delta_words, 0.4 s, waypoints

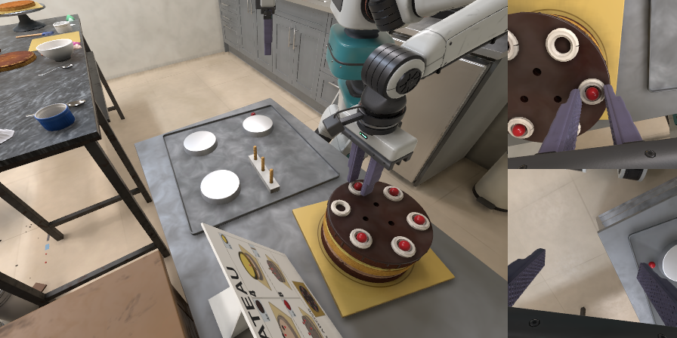R 43 327 1000, 0 100 0, -8 0 -100, 128. L 217 409 350, 11 99 5, -42 0 91, 32. Base. Camera 545, -3 71 70, 100 5 0

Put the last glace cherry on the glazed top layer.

R right 0 L up 12 away 2 tipaway 0 open 1 B500500500
